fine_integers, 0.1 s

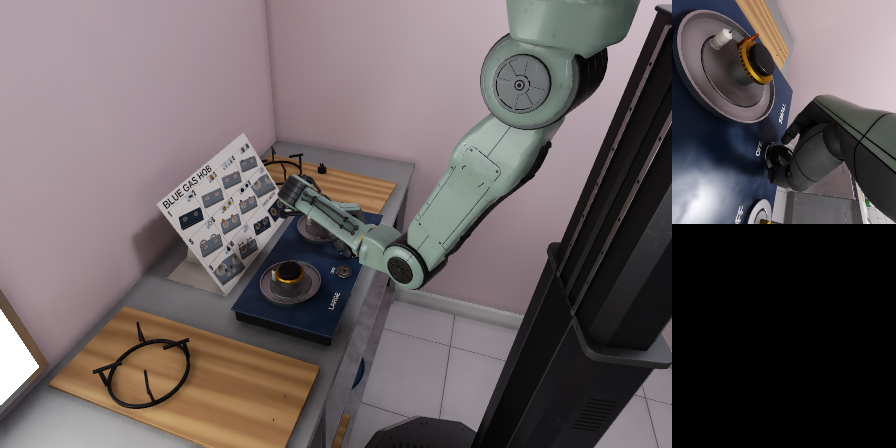R 335 -353 88, -43 18 -88, -41 -91 2, 25, tips 19 25 149, 20 87 150, 8 52 88, -13 49 79. Base. Camera 255 570 865, 11 -79 -61, -99 -15 1
33498,-35280,8794,-29043,6264,7225,2507,1924,2519,14877,1967,8704,15009,828,5167,8823,-1329,4856,7874,0,0,0

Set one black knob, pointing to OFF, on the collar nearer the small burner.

33356,-35244,9513,-29537,6407,6014,2513,1945,2449,14878,1932,8591,14998,828,5264,8902,-1330,4825,7994,-1,0,-1
